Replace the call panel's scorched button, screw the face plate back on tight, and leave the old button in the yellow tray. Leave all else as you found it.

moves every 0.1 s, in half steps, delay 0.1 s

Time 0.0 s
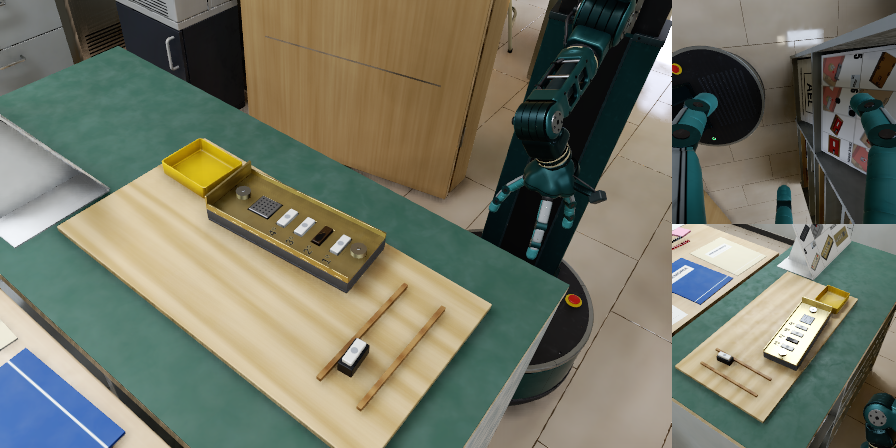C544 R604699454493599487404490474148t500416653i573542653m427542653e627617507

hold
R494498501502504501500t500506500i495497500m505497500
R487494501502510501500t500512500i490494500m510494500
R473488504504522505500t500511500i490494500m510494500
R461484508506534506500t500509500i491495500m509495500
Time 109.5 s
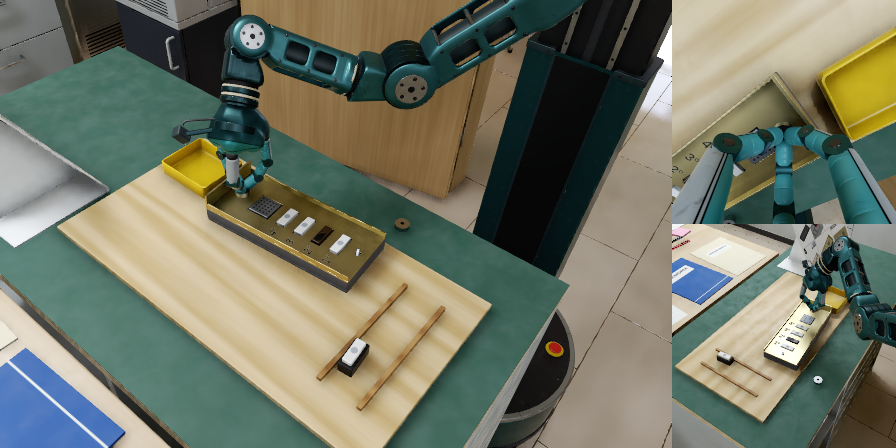C544 R466668444498600500496500600002t500490651i508505651m492505651e529620467

R503486502499554497500m497502502
R503476502499606497500i503502502m497502502
R503474499500622500500i501501500m499501500
R504500498500626500500i500500499m501500499
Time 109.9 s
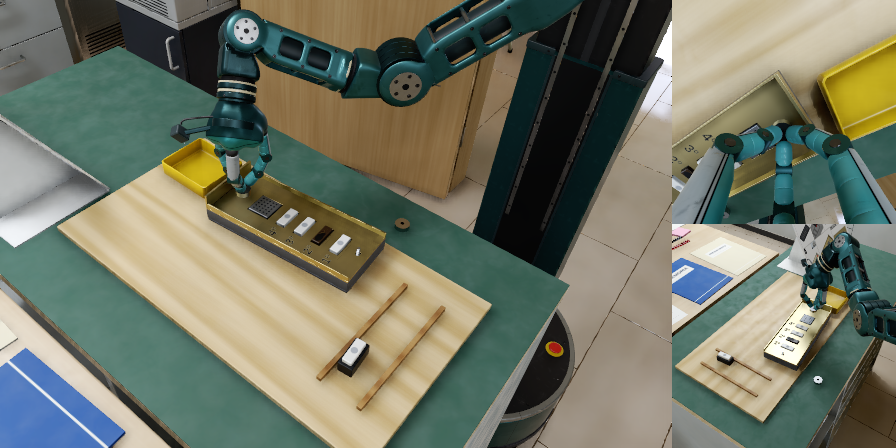C544 R466665445500600501533499595008t500488653i511506653m489506653e536629466

R502528497500620500500t500501499
R499540497500546500500
R499532497502450501500
R502526501502390501500
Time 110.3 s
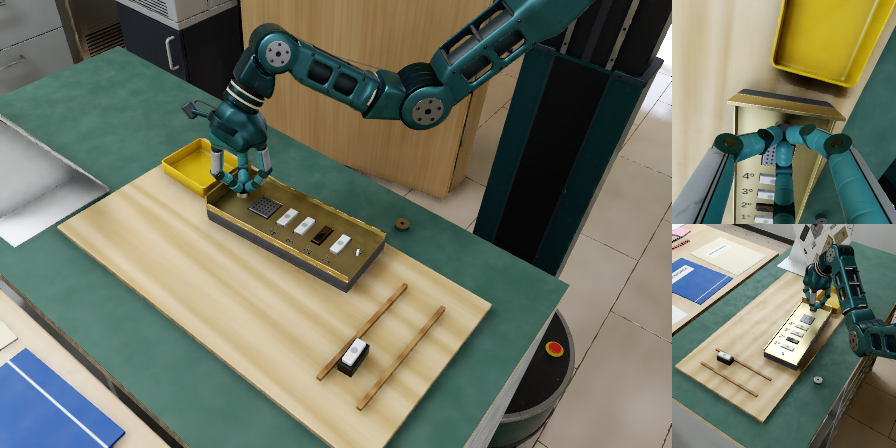C544 R466668444500600500576500565004t500490651i509505652m491505652e540633465

R503524502501372498500t500498501m499501501
R501524503501370496500t500497502i501501502m498501502
R502522501501376496500
R503508502501446496500t500496502i502501502
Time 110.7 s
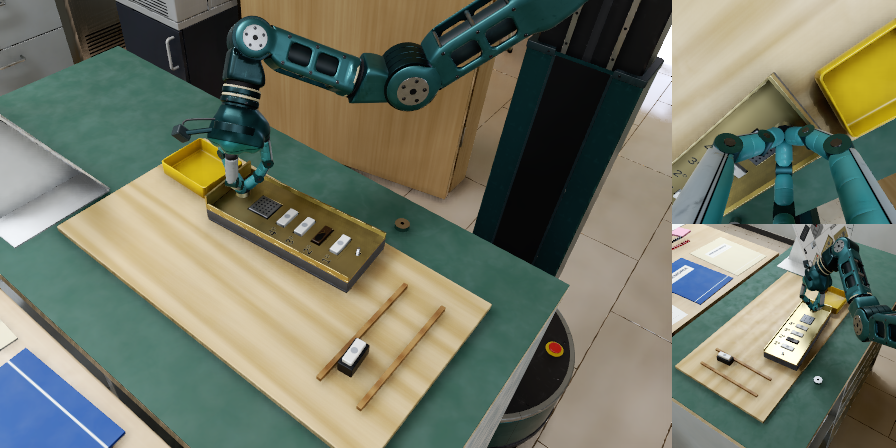C544 R466668444498600501501499600002t500491651i508505651m492505651e530621467

R505490503501538496500t500496503i503502502m497502503
R503476502499598497500t500496503
R504468498498618499500t500498501m499501501
R505476496497594501500t500501499i500500499m501500499
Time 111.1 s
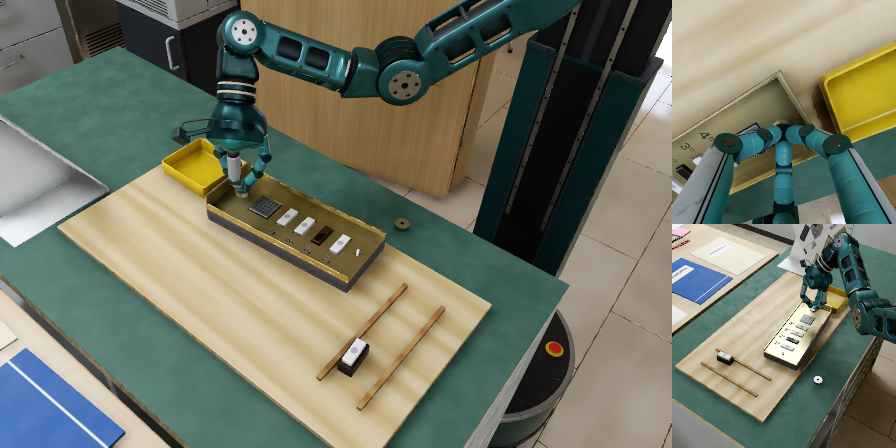C544 R466665445500600501528499596009t500487654i510506653m489506654e535628467

R504490498499548502500t500502499
Rt500502499
hold
hold
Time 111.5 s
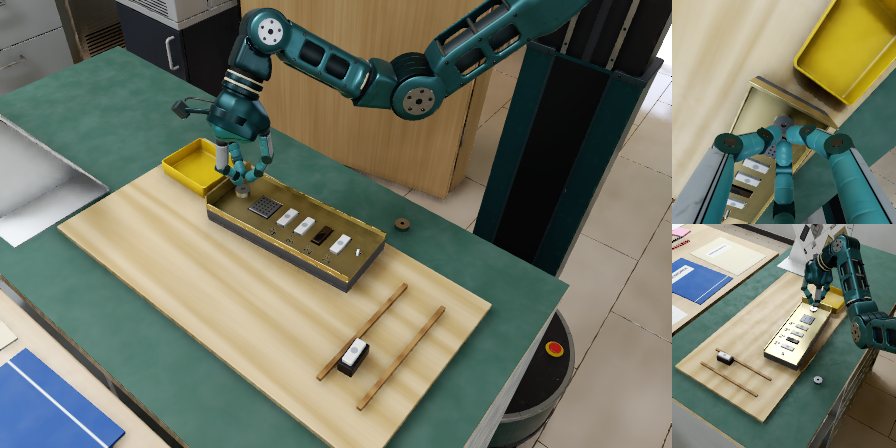C544 R467663444499600500557500582006t500489653i510506652m490506653e537631466

hold
Rt500497500i503502501m497502500
Rt500491500i508504501m492504500
Rt500487500i511506500m489506500
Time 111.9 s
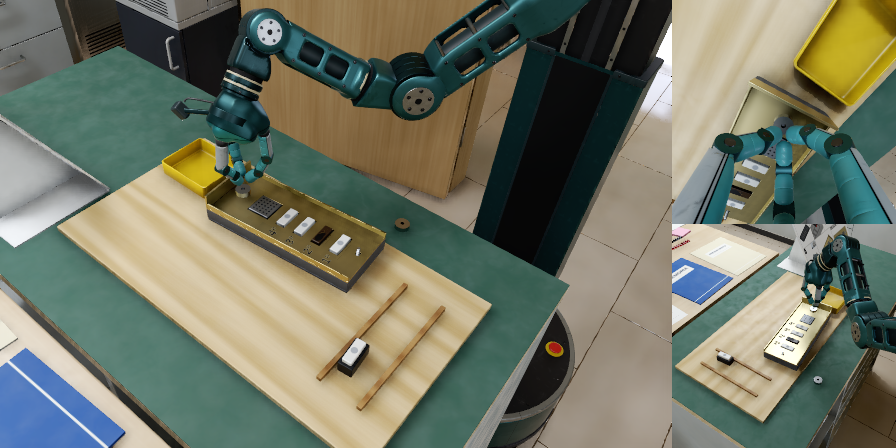C544 R467663444499600500557500582009t500487653i511507653m489506653e537631466

hold
Rt500495500
Ri502501500
hold
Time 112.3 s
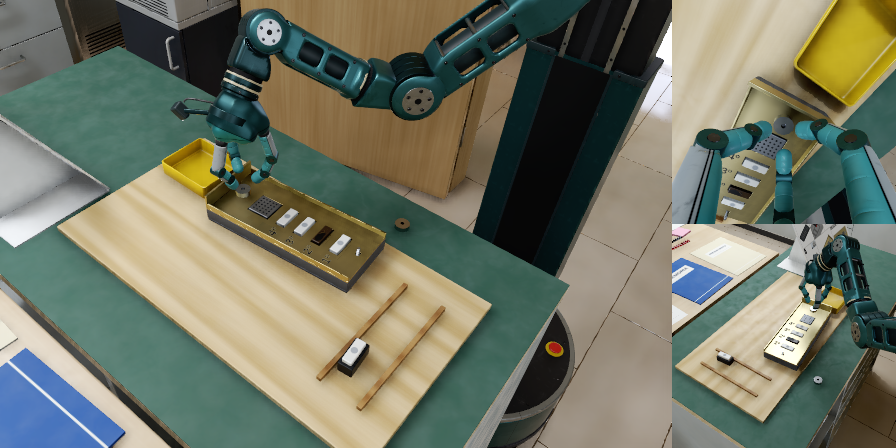C544 R467663444499600500557500582032t500476653i521512652m479512653e537631466

R500502500500506500500
R500502500500512500500
R500506500500520500500
R500506500500528500500
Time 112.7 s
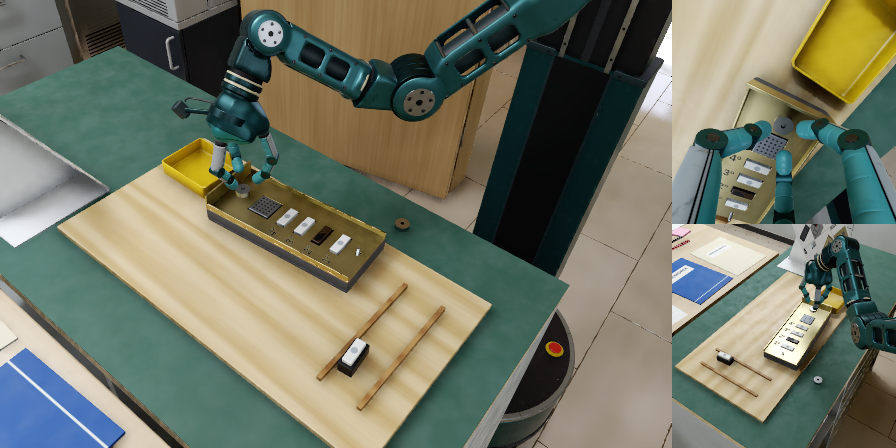C544 R466663444500600500563500578032t500476653i521512652m479512653e538632465

R501508498500532500500
R499508497500534500500
R500510500500534500500
R500510500500534500500
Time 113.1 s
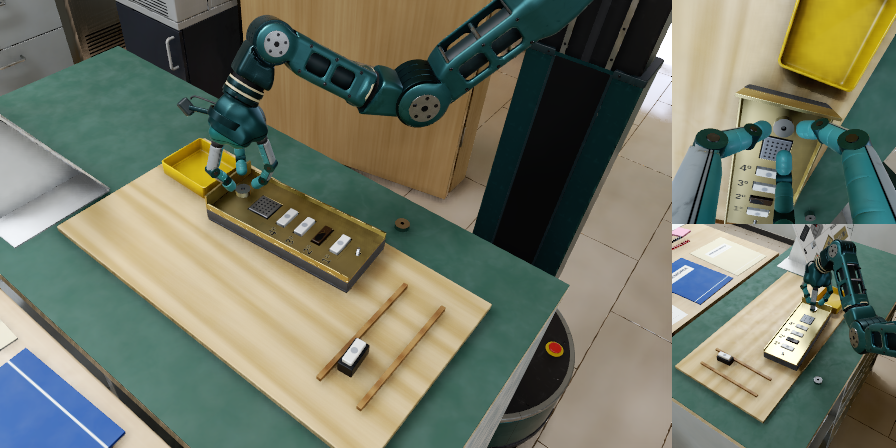C544 R466665444500600500579500561032t500476653i521512652m479512653e540634464

R500512500500530500500
R500516500500524500500
R500520500500516500500
R500522500
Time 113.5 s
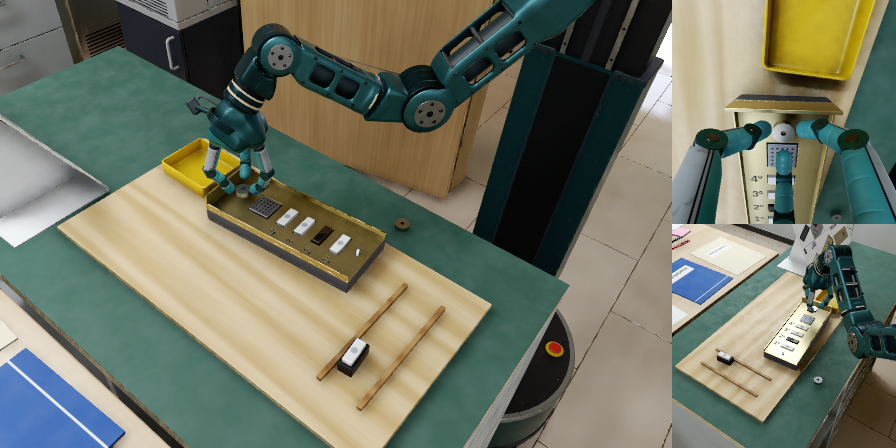C544 R466668444500600500589500546032t500476653i521512652m479512653e542635463

R500518500
R500512500
hold
hold
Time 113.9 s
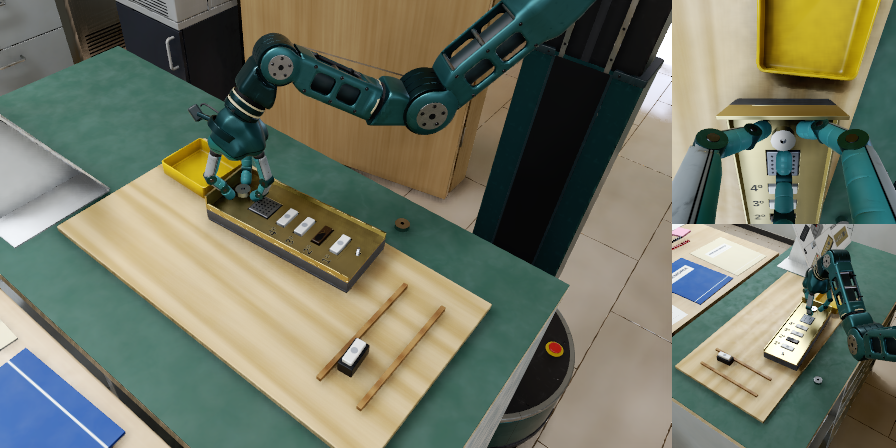C544 R466671444500600500589500545032t500476653i521512652m479512653e543636463

hold
hold
hold
R498500499
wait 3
Rt500504500i497499500m503498500
Rt500505500i496498500m505497500
Rt500505500i496498500
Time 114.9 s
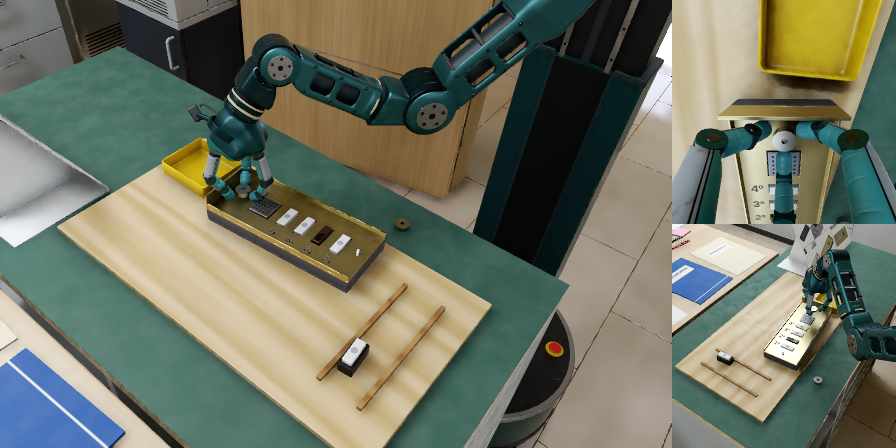C544 R466671444500600500589500545029t500478653i520511652m480511653e543636463

Rt500505500i496498500m505497500
Rt500501500i496498500m501499500
Rt500504498i496498498m505497497
Rt500508496i491495495m510494494
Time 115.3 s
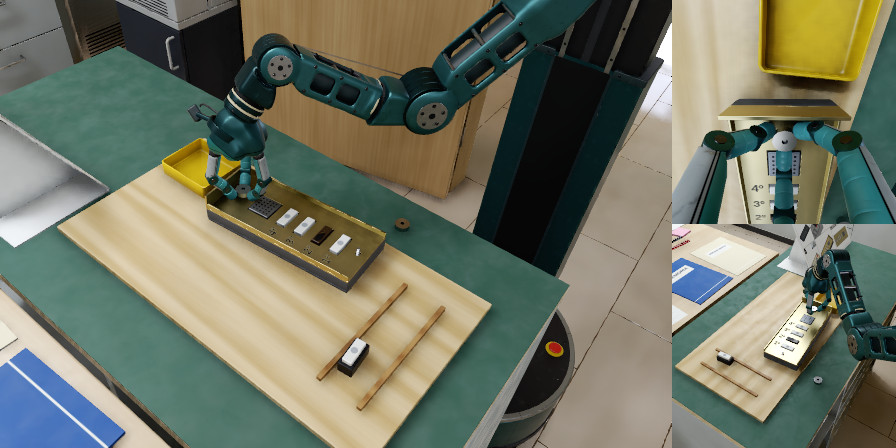C544 R466671444500600500589500545023t500480653i517510653m483510653e543636463

Rt500512494i486492492m515491492
Rm514492493
hold
hold
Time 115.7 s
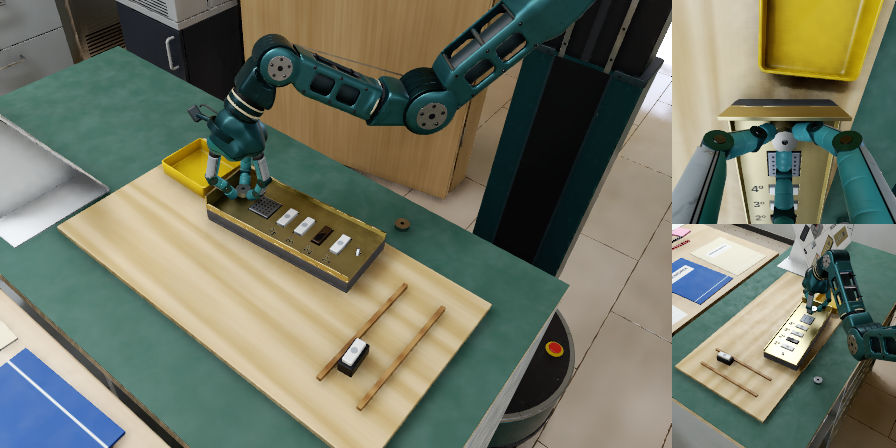C544 R466671444500600500589500545020t500482652i516510652m484509652e543636463

R502496501
R502494501
R500488500
R500482500
R500482500
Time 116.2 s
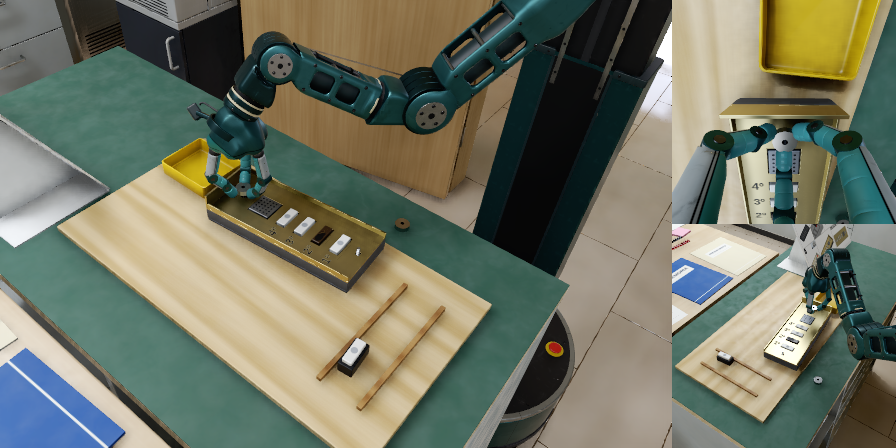C544 R466669444500600500589500545020t500482652i516510652m484509652e542635463

R502488501
R500494500
hold
R500498500
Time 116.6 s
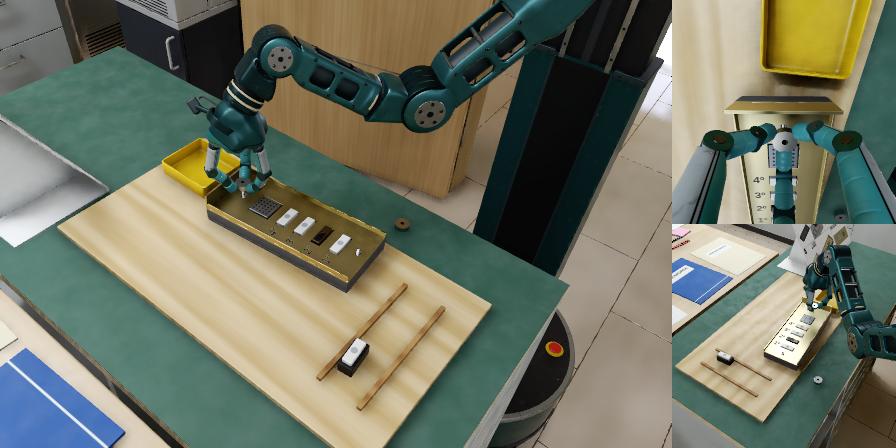C544 R466667444500600500589500545020t500482652i516510652m484509652e542635463

hold
hold
R500494500
R502488504
R512484515
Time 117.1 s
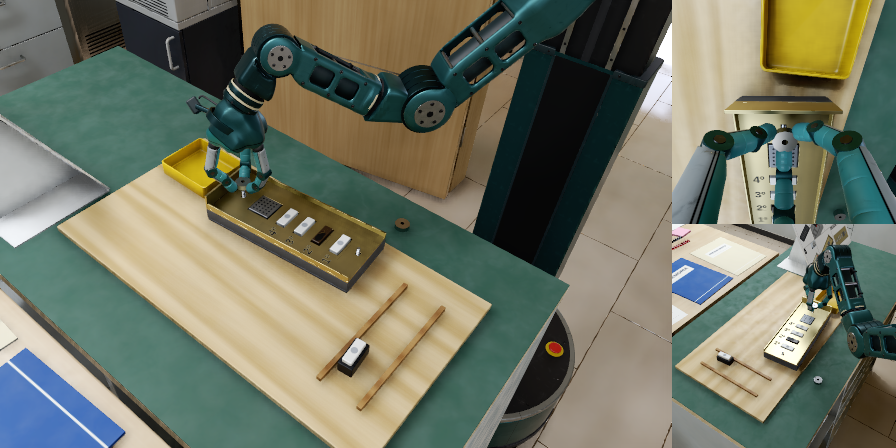C544 R466666444500600500589500545020t500482652i516510652m484509652e542635463

R524482528
R538484547
R551490563
R560496576
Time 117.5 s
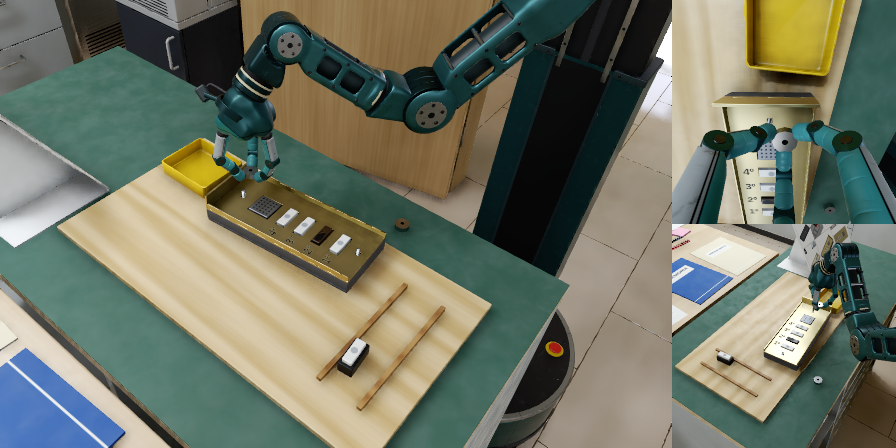C544 R472663451500600500589500545020t500482652i516510652m484509652e546639467

R563500578
R561502577501502498500
R556510571
R544522556
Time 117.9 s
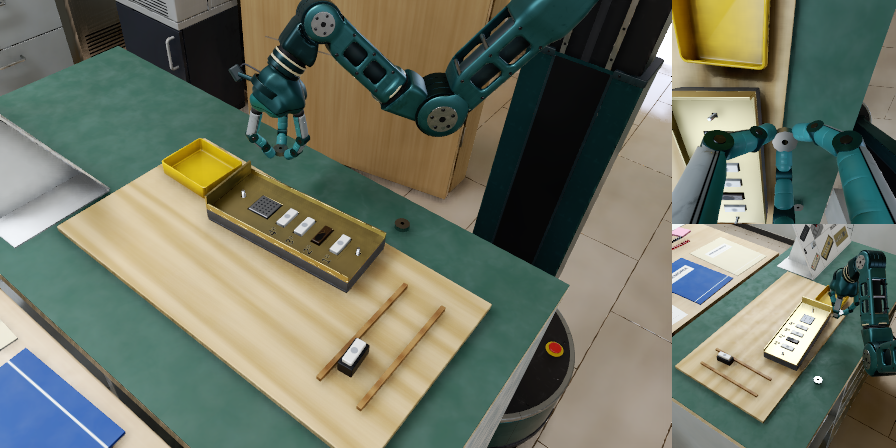C544 R484663467500600500590500545020t500482652i516510652m484509652e554646475

R531536540
R517548521
R506556509
R502558501
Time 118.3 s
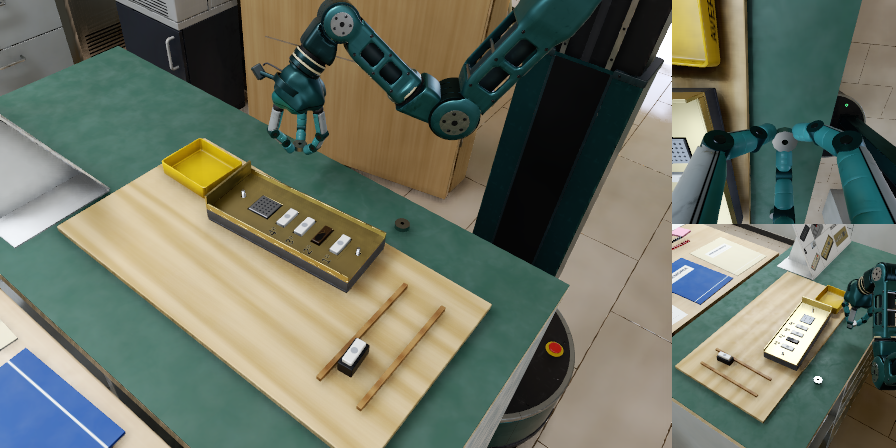C544 R490671474500600500590500544020t500482652i516510652m484509652e562650477

R502554501
R500542500
R500530500
R500516500
